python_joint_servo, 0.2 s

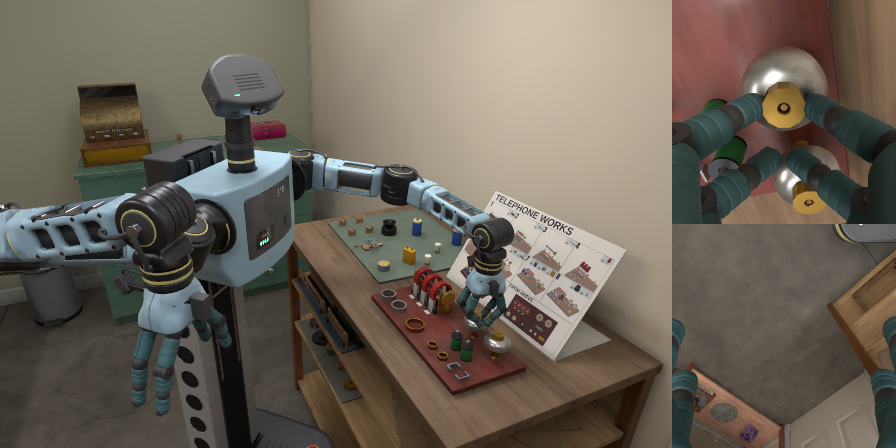R joints 61 125 -38 121 119 -104 -83, 250 -460 311, -1 1 -100, 0 100 1, 112, tips 19 -66 131, 19 66 131, -19 66 131, -19 -66 131. L joints 85 17 -92 55 -92 85 68, 597 127 86, 0 0 -100, 87 50 0, 20, tips 19 18 131, 19 -18 131, -19 -9 128, -19 9 128. Torso joints 691. Base. Camera 624 -822 735, -35 84 -41, 92 38 -1
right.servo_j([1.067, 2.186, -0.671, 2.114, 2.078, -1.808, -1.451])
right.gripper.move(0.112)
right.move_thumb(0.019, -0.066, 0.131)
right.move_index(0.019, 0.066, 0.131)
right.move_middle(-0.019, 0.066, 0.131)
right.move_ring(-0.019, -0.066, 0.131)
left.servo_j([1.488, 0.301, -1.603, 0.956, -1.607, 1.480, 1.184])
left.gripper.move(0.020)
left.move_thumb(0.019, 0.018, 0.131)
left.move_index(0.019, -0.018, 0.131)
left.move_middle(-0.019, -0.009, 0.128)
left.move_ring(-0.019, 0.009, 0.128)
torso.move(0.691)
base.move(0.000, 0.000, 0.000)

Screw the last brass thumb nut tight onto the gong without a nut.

left.servo_j([1.489, 0.345, -1.609, 1.056, -1.611, 1.476, 0.621])
left.gripper.move(0.004)
left.move_thumb(0.019, 0.011, 0.129)
left.move_index(0.019, -0.009, 0.128)
left.move_middle(-0.019, -0.009, 0.129)
